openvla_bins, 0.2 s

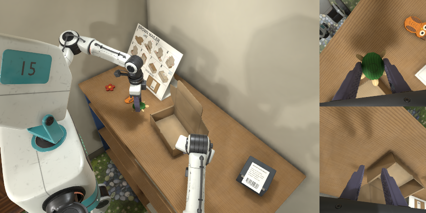R 129 193 920, 6 31 95, -90 -40 18, 40. L -108 -8 1141, -1 66 75, 4 -75 66, 51. Base. Camera 979, 0 -66 -75

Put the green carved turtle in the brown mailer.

128 128 128 128 128 128 79 162 132 124 128 109 106 82 128 128 128
